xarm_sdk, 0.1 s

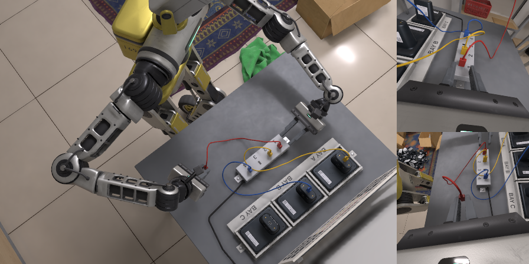R 275 -322 167, 19 68 -71, 96 -27 0, 12. L 481 -83 66, -41 -78 -48, -88 47 -1, 31. Base. Camera 448 -601 1446, -18 29 -94, 91 40 -5
right.set_servo_cartesian([274.7, -322.1, 167.0, 179.8, -45.0, 74.8])
right.set_gripper_position(91)
left.set_servo_cartesian([480.5, -82.8, 66.3, -179.3, -61.2, -118.4])
left.set_gripper_position(237)
base.move(0.0, 0.0, 0.0)

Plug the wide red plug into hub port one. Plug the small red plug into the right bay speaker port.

right.set_servo_cartesian([320.2, -336.4, 174.9, 180.0, -45.4, 71.6])
right.set_gripper_position(0)
left.set_servo_cartesian([489.7, -37.6, 101.0, -179.6, -57.2, -118.2])
